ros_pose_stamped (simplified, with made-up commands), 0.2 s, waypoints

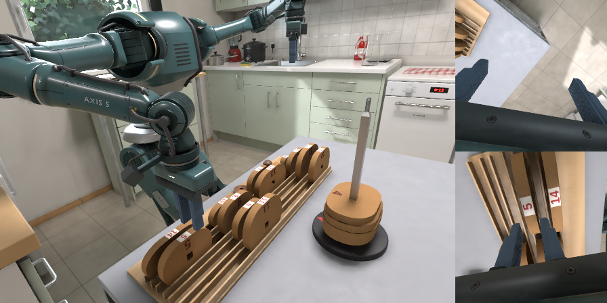R 318 -508 120, 1 0 -100, -92 40 0, 25. L 463 176 343, 0 0 -100, 0 100 0, 110. Base. Camera 517 -852 433, -29 86 -41, 96 28 -8
right_pose: {position: {x: 0.3183, y: -0.5082, z: 0.1199}, orientation: {x: -0.550, y: 0.835, z: -0.001, w: 0.003}}
right_gripper: {position: 0.0249}
left_pose: {position: {x: 0.4629, y: 0.1759, z: 0.3426}, orientation: {x: 0.000, y: -1.000, z: 0.000, w: 0.000}}
left_gripper: {position: 0.1100}
base: {forward: 0.0000, left: 0.0000, turn_left: 0.000}

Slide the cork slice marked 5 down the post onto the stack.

right_pose: {position: {x: 0.3183, y: -0.5082, z: 0.1039}, orientation: {x: -0.550, y: 0.835, z: -0.001, w: 0.002}}
